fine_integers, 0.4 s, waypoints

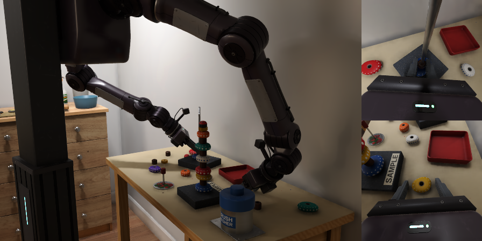R 390 -342 777, 13 72 -68, 98 -18 0, 71. L 498 -29 821, 57 -48 -67, -65 -76 0, 20. Base. Camera -467 -968 1214, 67 72 -20, 73 -68 -2
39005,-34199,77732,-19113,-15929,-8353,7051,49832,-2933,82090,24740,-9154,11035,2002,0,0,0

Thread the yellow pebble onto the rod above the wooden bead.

38988,-34172,77722,-19105,-15915,-8351,2621,49844,-2909,82121,24749,-9146,11032,4002,-10,-13,2
